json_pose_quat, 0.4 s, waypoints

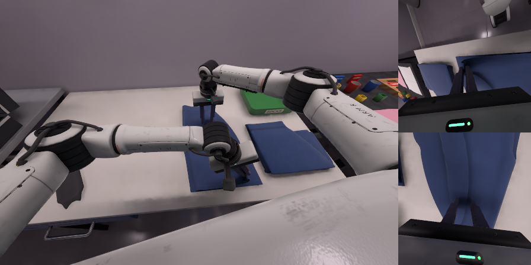R 583 -180 861, -1 -2 -100, 17 99 -2, 36. L 276 -227 895, -8 -49 -87, 15 85 -50, 7. Base. Head -15 52. Camera 143 -20 1360, 59 -16 -79, -26 -97 0
{"right": {"position": [0.583, -0.180, 0.861], "rotation": [0.003, -0.085, -0.996, 0.010], "gripper": 0.036}, "left": {"position": [0.276, -0.227, 0.895], "rotation": [0.022, -0.083, -0.963, 0.257], "gripper": 0.007}, "base": [0.000, 0.000, 0.000], "head": [-0.263, 0.907]}

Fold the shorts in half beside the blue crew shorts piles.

{"right": {"position": [0.586, -0.180, 0.852], "rotation": [0.000, -0.085, -0.996, 0.013]}, "left": {"gripper": 0.004}}
